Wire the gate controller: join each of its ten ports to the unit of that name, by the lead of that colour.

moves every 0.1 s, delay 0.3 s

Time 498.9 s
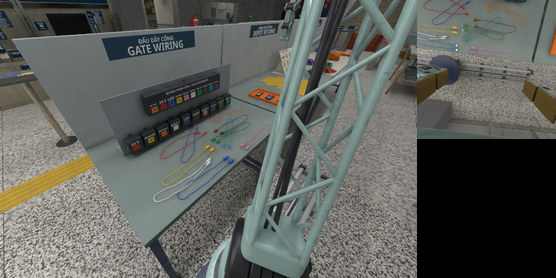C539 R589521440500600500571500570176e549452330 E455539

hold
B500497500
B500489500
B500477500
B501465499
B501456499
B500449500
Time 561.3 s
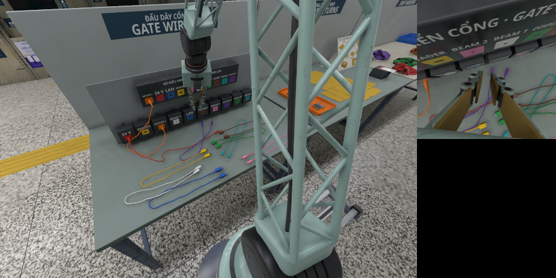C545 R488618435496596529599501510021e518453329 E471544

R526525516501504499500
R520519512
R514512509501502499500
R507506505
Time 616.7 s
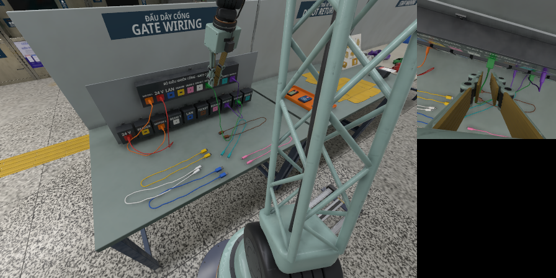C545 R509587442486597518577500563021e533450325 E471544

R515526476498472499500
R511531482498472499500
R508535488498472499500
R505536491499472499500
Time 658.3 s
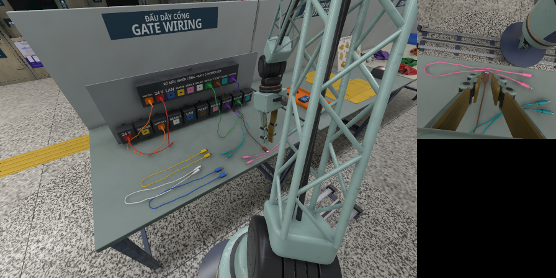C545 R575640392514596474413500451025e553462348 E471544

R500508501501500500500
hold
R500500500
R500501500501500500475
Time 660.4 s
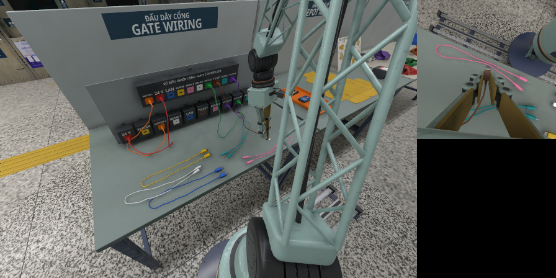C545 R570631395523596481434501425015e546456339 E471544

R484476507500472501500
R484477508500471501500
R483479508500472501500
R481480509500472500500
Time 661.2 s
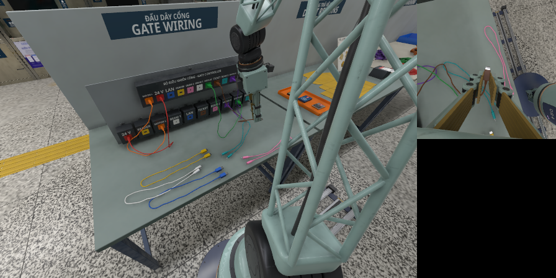C545 R556609402530595505516500401015e537446314 E471544

R476487512500471501500
R475488512500471502500
R473489513500472502500
R473490513500472502500
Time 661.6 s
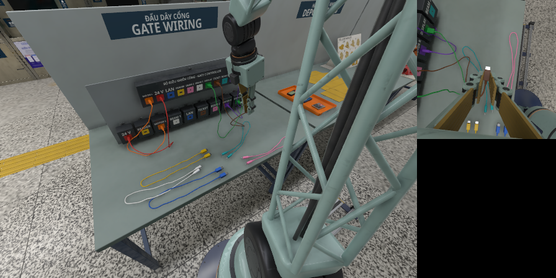C545 R546602407526595516556499417015e535444306 E471544

R473491513500471501500
R473491513501471501500
R473491513501471502500
R473491513500471502500
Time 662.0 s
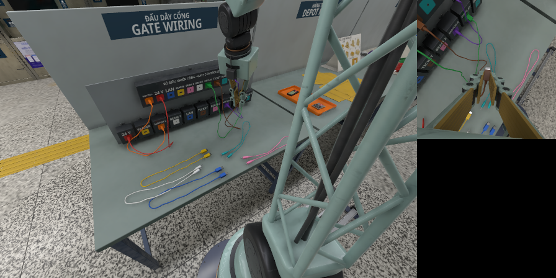C545 R535597412516596524586499449015e535443301 E471544

R473491513499471502500
R473492513500472502500
R472495514500472502500
R472501515500472502500
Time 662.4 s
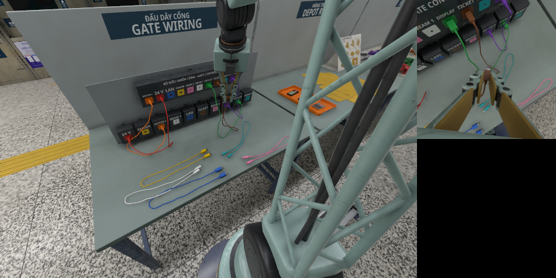C545 R523593418504596529600498490015e535442300 E471544

R473517518500475501500
R476535520500481502500
R482551520501490502500
R490558518
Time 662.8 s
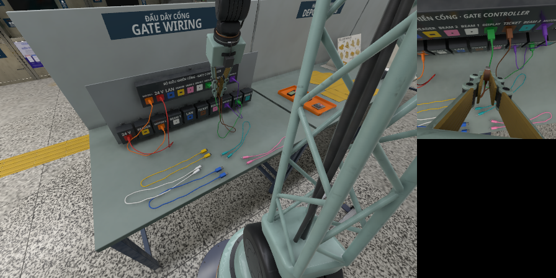C545 R511591424492596527594499533015e534444305 E471544

R493559517
R494557516
R495550514
R496542512
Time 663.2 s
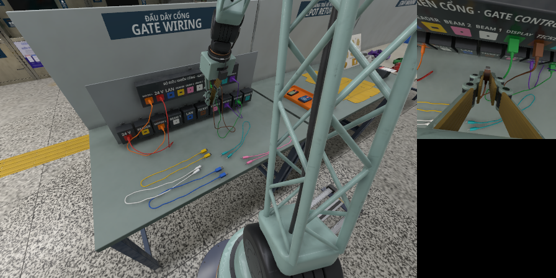C545 R503610433486596525587500550015e530450325 E471544

R496529510
R496518509
R498508505500500500500
R499503502
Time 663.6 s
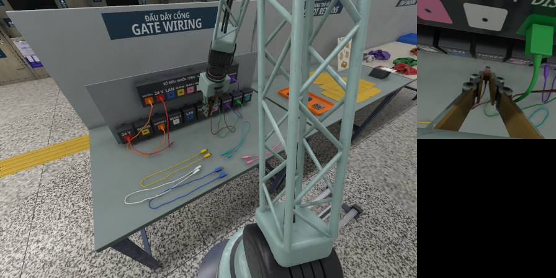C545 R500632439486596525587500550015e526459344 E471544

hold
hold
R499500503
R498500505
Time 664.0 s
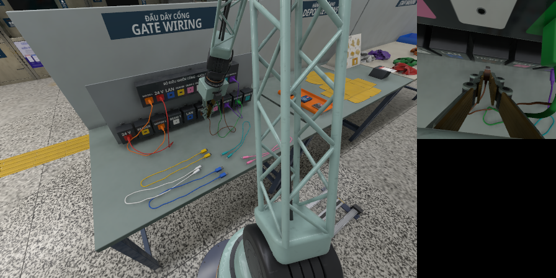C545 R499637442486596525587500550015e524462349 E471544

R497500506
R496500506
R496500506
R497500505
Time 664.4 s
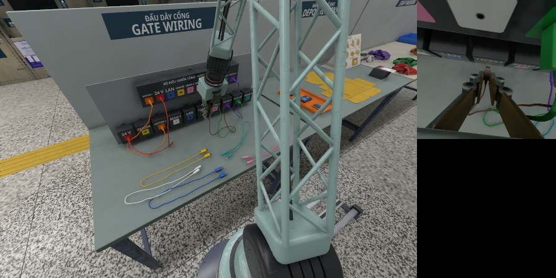C545 R498637443486596525587500550015e524463350 E471544

R497500505
R497500506501500501500
R496500507
R495500508502500501500
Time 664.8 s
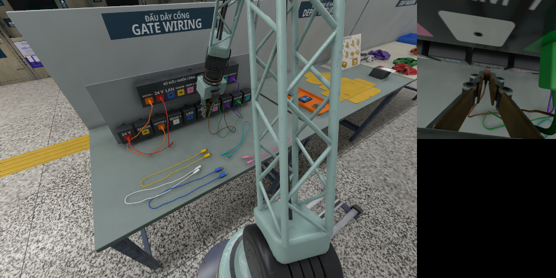C545 R497636445486596525587500550015e523464351 E471544

R494500510
R495500509502500501500
R495500508
hold
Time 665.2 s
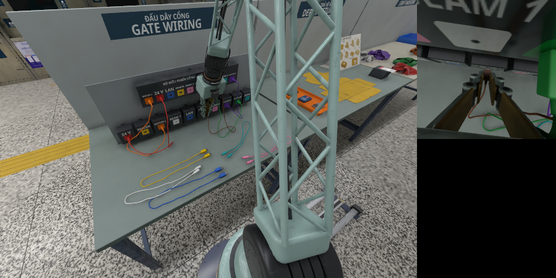C545 R496636446486596525587500550015e523464352 E471544

hold
hold
hold
R497500504
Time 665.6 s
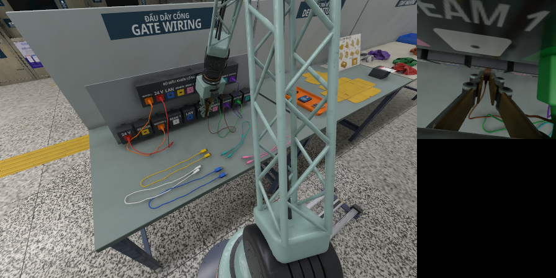C545 R496636447486596525587500549015e523464352 E471544

R499500501502500501510
R499500500
hold
hold
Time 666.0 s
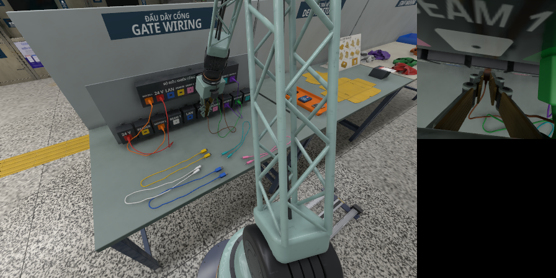C545 R496636447486596526587499550015e523464352 E471544

R501499500500500501500
R503490496
R505479491
R508465485
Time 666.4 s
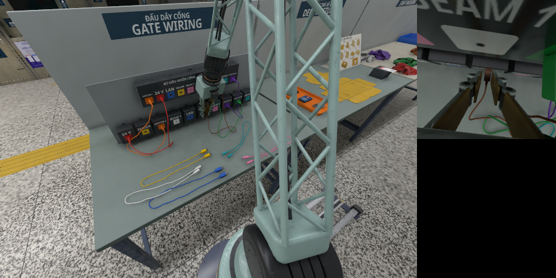C545 R496637447486595527587499549025e523464351 E471544

R510456482
R512447480
R512444479
R512444477499501500500
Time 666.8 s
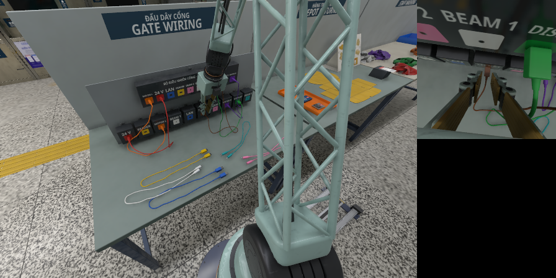C545 R498628443485595527587500549025e526459343 E471544

R510448474499504500500
R505466470499510499500
R499484465498516499500
R495498465498519499500
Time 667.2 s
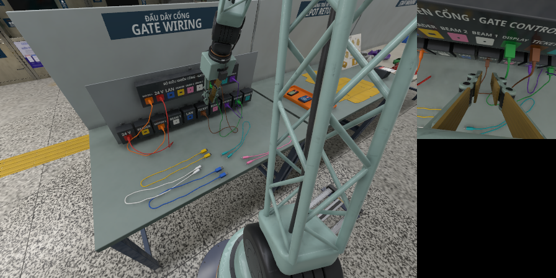C545 R503604434484595528587500549025e531448320 E471544

R493506468499520500500
R492513472499519500500
R492514473498518500500
R492514473498518500500
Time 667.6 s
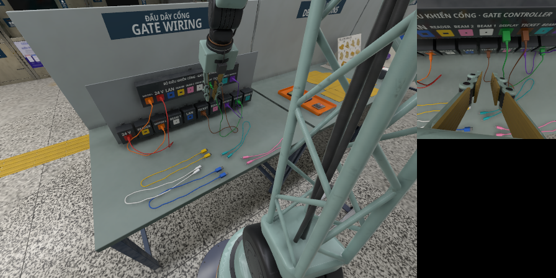C545 R504595419491595530596500529025e532443302 E471544

R492515473498518500500
R492515474499519500500
R493517475499519500500
R493518476498519501500
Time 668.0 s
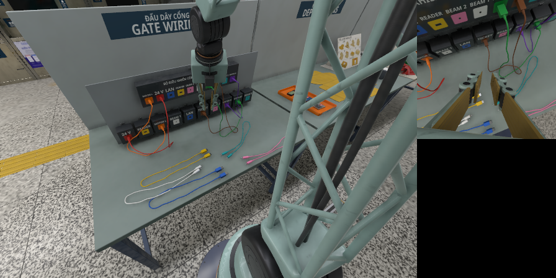C545 R500600407500595531600500501025e530442297 E471544

R493521478498520501500
R494525479498522501500
R494529481499524501500
R496534485499525501500
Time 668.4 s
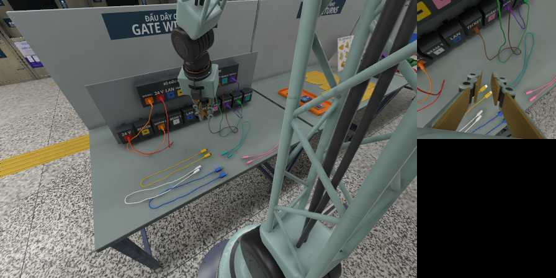C545 R497607396509595530596500473025e525442297 E471544

R497538488498526501500
R498536494498524501500
R499531497499520501500
R500524499499514501500
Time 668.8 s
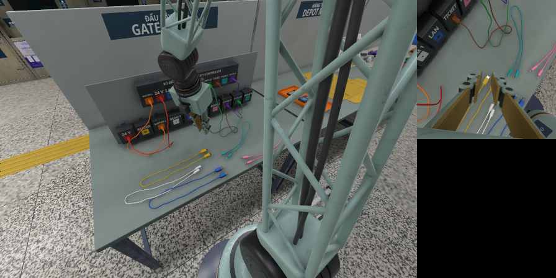C545 R494620388518595525581500441025e516445306 E471544

R500517500499509501500
R500508499500505500500
hold
hold
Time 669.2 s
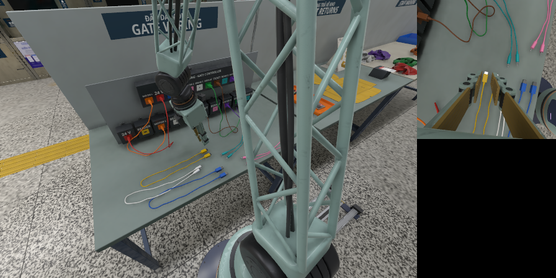C545 R494634386524595517559500419025e506452320 E471544

hold
R499511500
R497522499
R496529499
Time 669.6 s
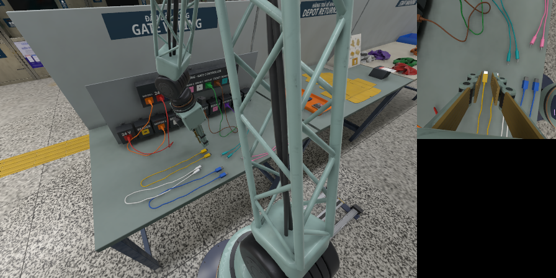C545 R494636386525595516555500416025e504453323 E471544

R496527499500500501500
R497522499
R498515498
R499507499
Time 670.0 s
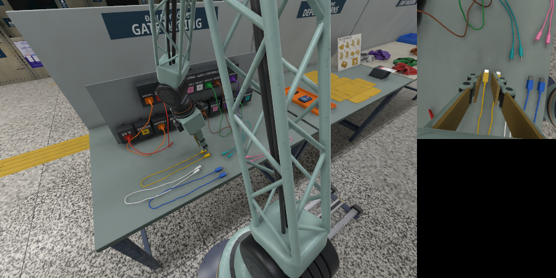C545 R493644386525595516555499417025e500457329 E471544

R500503500
hold
hold
hold
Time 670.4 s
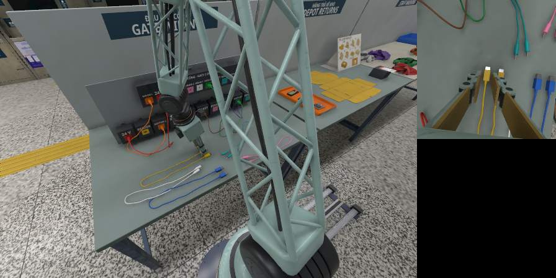C545 R492651385525596516555500417025e496461335 E471544

R500500500500500500475
hold
hold
hold
